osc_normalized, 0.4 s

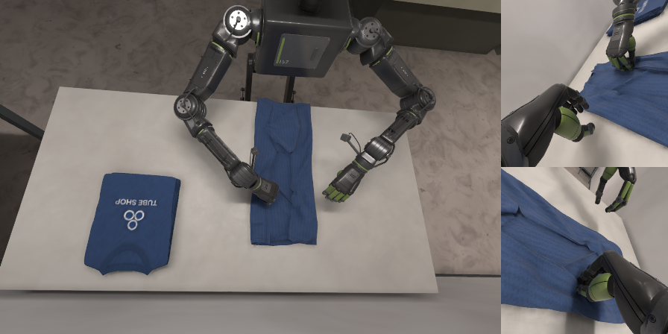R 533 -82 819, 1 3 -100, 27 96 3, 2, tips 15 36 125, 21 53 126, 4 53 126, -13 52 122, -28 54 109. L 537 145 905, 16 -13 -98, -75 63 -21, 30, tips 15 -24 125, 21 -69 125, 4 -70 125, -12 -70 122, -27 -72 109. Base. Camera 728 -237 1740, -31 9 -95, 0 100 10

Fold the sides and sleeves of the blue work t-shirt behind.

[-0.010, -0.012, -0.001, 0.000, 0.000, 0.000, 1.00, 0.010, 0.103, -0.040, -0.003, -0.052, -0.022, 0.004, -0.028, -0.016, 0.000, -0.013, 0.000, -0.005, -0.011, 0.000, 0.000, 0.000, 0.000, 0.000, 0.000, 0.000, 0.38, 0.000, 0.000, 0.000, 0.000, 0.000, 0.000, 0.000, 0.000, 0.000, 0.000, 0.000, 0.000, 0.000, 0.000, 0.000, 0.000, 0.000, 0.000]
